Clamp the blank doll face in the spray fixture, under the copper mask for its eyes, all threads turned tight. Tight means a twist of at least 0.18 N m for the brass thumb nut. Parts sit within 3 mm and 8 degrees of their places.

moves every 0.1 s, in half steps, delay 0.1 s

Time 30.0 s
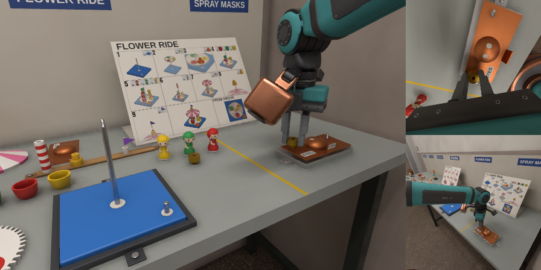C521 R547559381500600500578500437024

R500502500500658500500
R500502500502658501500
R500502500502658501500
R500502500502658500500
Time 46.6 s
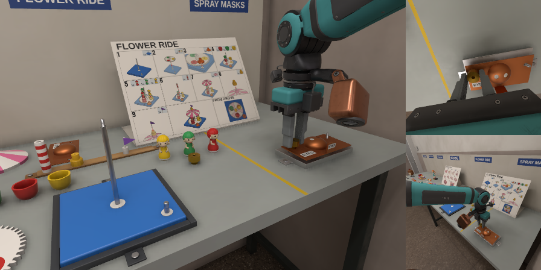C521 R547560381500600500587500549035

hold
R499498497500480500500
R499498497500436500500
R499498497500394500500
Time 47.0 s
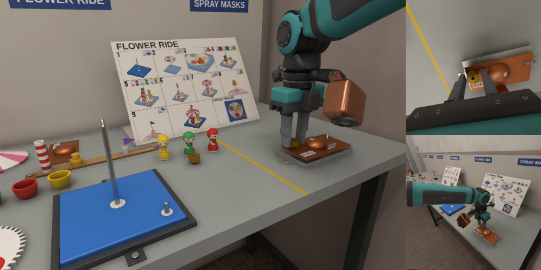C521 R547560381500600500589500547034

R499496497500364500500
R500496497500350500500
R500496497500346500500
R499498498500344500500
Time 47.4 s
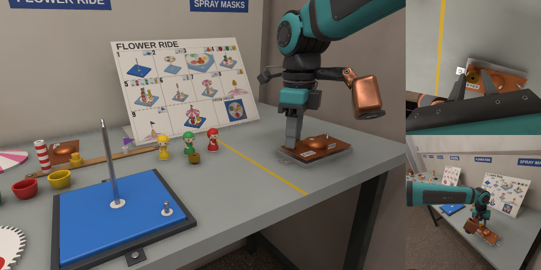C521 R547560381500600500547500588034

R499498498502344499500
R500498498502344500500
R500498498502344500500
R501496498500344500500
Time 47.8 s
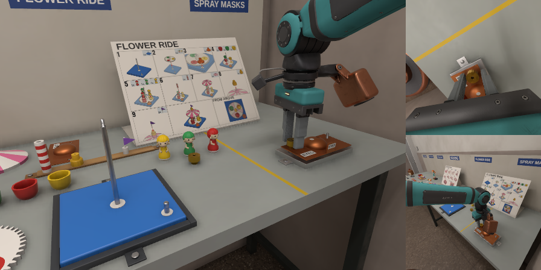C521 R547560381500600500477500597034

R501498498500344500500
R501498499500344500500
R500498497501344502500
R499496498501344502500
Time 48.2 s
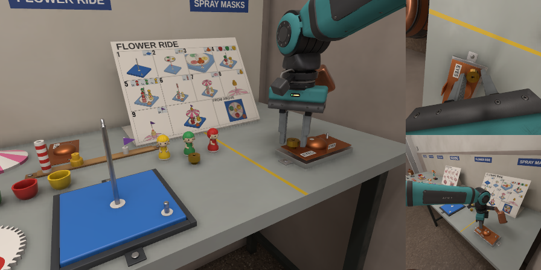C521 R547560381500600500413500550034

R500496498500344502500
R500496498500344500500
R500498498500344500500
R501498498502344501500
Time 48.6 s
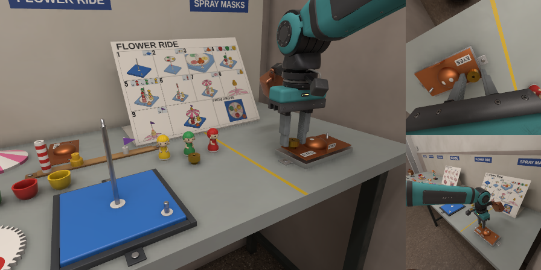C521 R547560381500600500408500461034

R501498498502344501500
R500498497500344500500
R499498498500344500500
R499498498500344500500
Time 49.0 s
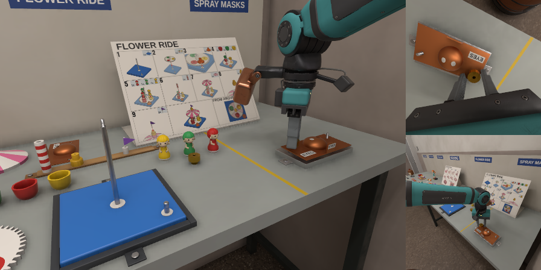C521 R547560381500600500465500406034

R500498500500344500500
R500496498500344500500
R501496498500344500500
R501496498498344499500
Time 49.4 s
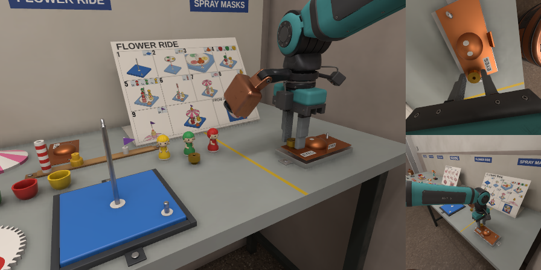C521 R547560381500600501545501411034

R501498498498346499500
R500498500499348498500
R499498498500380500500
R499498498500420500466
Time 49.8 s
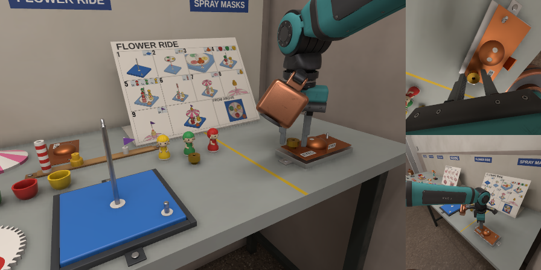C521 R547560381500600500596500471034

hold
hold
hold
hold
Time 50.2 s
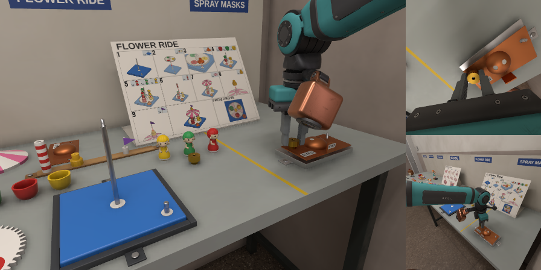C521 R547560381500600500600500505026

hold
R500498498500546500500
R500498498500590500500
R500498498500632500500
R500498498500648500500
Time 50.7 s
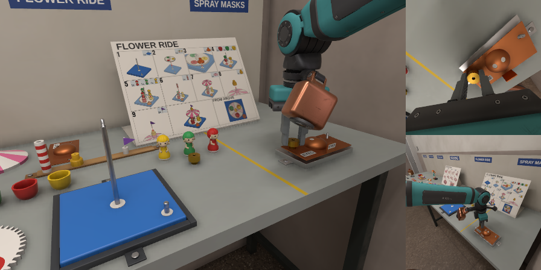C521 R547560381500600500599500489026

R499498498500654500500
R499498498500654500500
R499498498500656500500
R498498499500656500500
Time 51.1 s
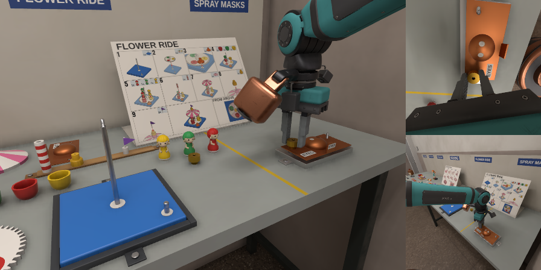C521 R547560381500600500563500422026

R498498499500656500500
R498498501502656501500
R498498502502656500500
R496498503502656500500
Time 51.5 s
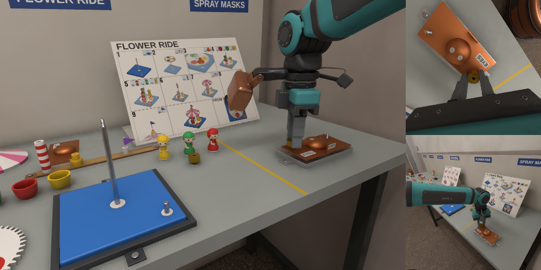C521 R547560380500600499487500401026

R497498503502656499500
R498498504503656501500
R498498504503656500500
R502498501503656500500
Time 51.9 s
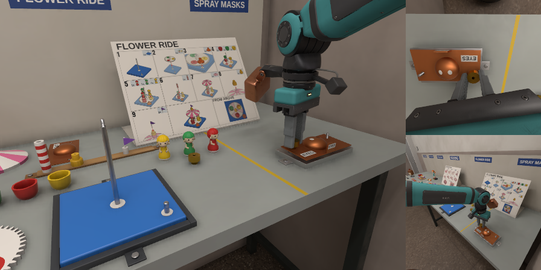C521 R547560380500600499425500434026

R500498500502656501500
R500498500502656500500
R500498500502656500500
R500498500502656500500
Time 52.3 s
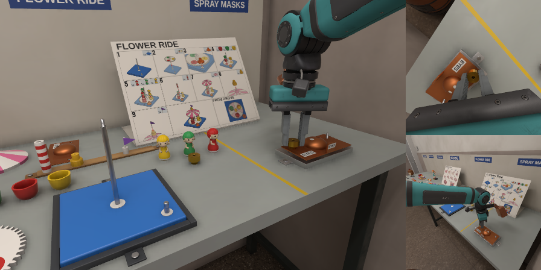C521 R547560381500600499402500519024

R500498500502656499500
R500498500502656499500
R500498500501656499500
R499498502500656500500
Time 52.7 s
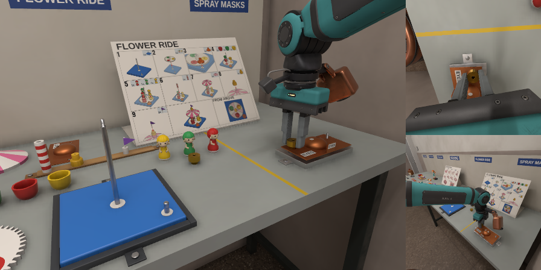C521 R547560380500600500447500585024

R499498502500656500500
R500498502500656500500
R500498502500656500500
R499498502500656500500
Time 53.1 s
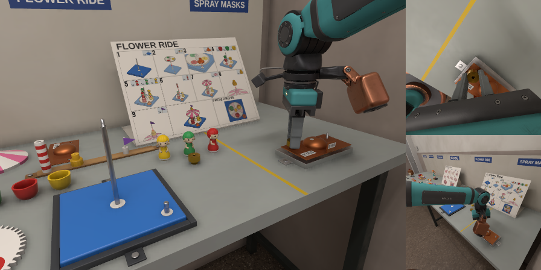C521 R547560380500600500526500597024

R499498503500636500500
R500498503500596500500
R500498503500554500510
hold
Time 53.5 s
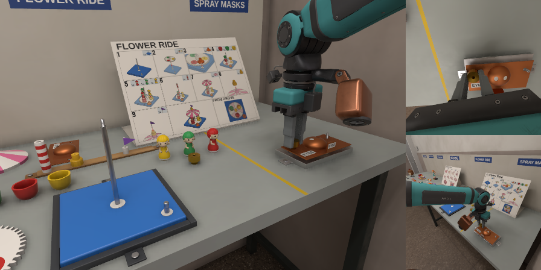C521 R547560380500600500584500554024

R500498500
hold
R500496496500480500500
R499496497500438500500
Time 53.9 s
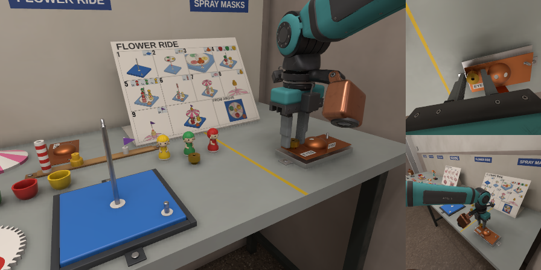C521 R547560381500600500589500546034

R499496497500394500500
R499496497500364500500
R500498497500352500500
R500498497500348500500
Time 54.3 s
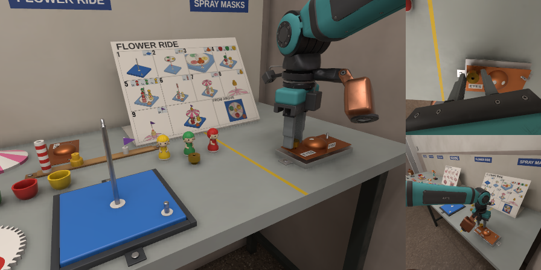C521 R547560381500600500570500571034

R499498498500346500500
R499498498502346499500
R500498498502346500500
R500498498502346500500
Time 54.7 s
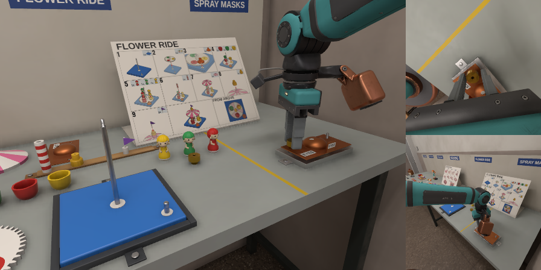C521 R547560381500600499489501599034

R501496498500346500500
R501496498500346500500
R501496498500346500500
R500498497501346502500
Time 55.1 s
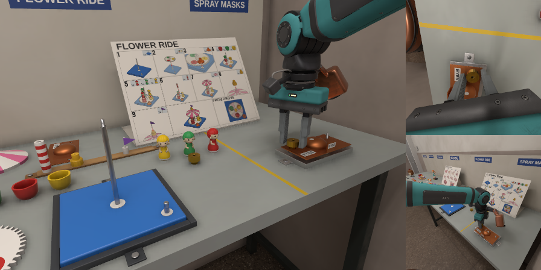C521 R547560381500600500420500560034

R499498498501346502500
R500498498500346502500
R500498498502346500500
R500498498502346500500
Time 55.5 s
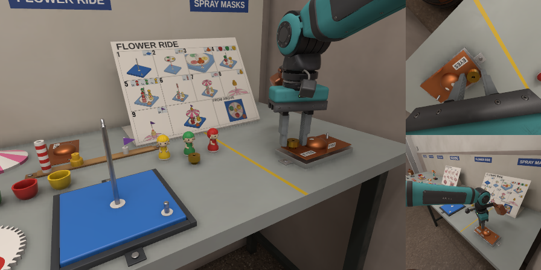C521 R547560381500600500401500484034

R501496498500346500500
R501496498500346500500
R500496500500346500500
R499498498500346500500
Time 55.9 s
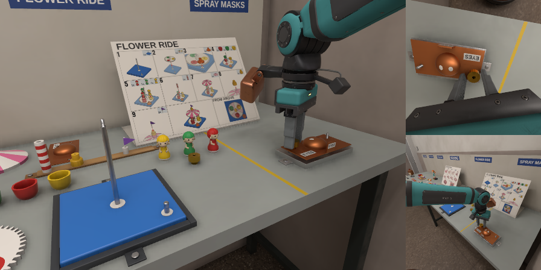C521 R547560381500600500443500418034

R499498498500366500500
R500498498500408500500
R500498498500450500466
hold
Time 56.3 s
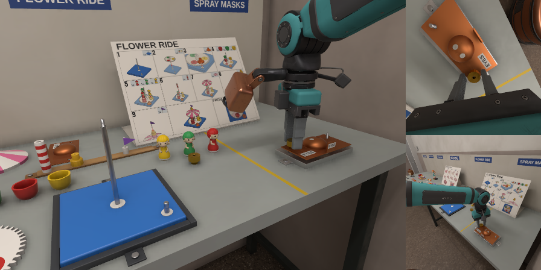C521 R547560381500600501512500401034

hold
hold
hold
hold
R500498502500546500500
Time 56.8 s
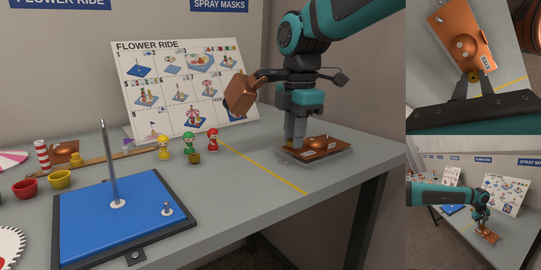C521 R547560380500600500521500402026

R500498502500594500500
R500498502500634500500
R500498502500652500500
R500498502502658500500
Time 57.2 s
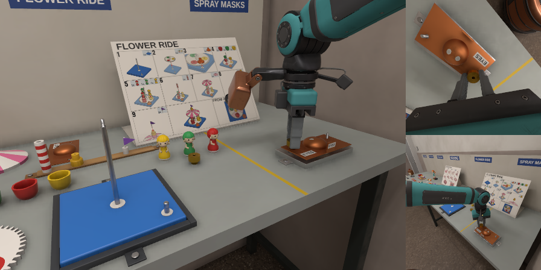C521 R547560380500600500478500402026

R501498502503660501500
R501498502503662501500
R500498503503662500500
R500498503503662500500
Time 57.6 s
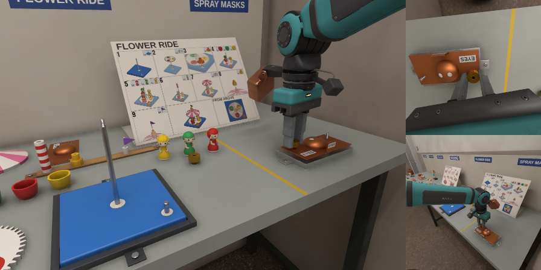C521 R547560380500600499413500450026

R499498502503660499500
R500498502502660500500
R500498502502660500500
R500498502502662500500
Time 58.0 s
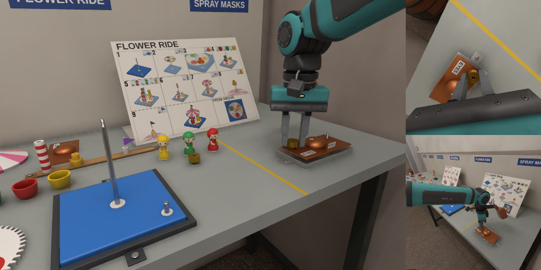C521 R547560380500600500405500530026

R501498502502660499500
R501498502500650500500
R501498501500638500500
R501498503500622500500
